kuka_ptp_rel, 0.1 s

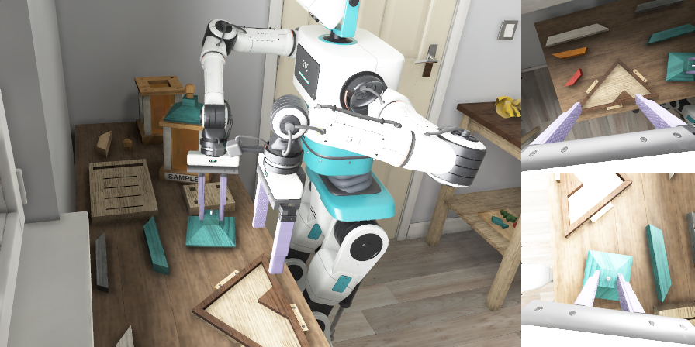R joints 98 -8 -116 82 -78 50 3, 405 156 65, 3 25 -97, 99 -14 0, 39. L joints 49 98 -37 108 98 -97 15, 344 499 235, 6 0 -100, 2 -100 0, 128. Torso joints 379. Base. Camera 553 1229 816, -21 -84 -49, -98 20 8

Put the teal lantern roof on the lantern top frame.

R: PTP_REL {A1 0.32, A2 0.11, A3 0.26, A4 0.17, A5 0.20, A6 0.25, A7 -0.01}
R: GRIP(0.5)
L: PTP_REL {A1 0.00, A2 0.05, A3 -0.02, A4 0.02, A5 0.03, A6 0.04, A7 -0.01}
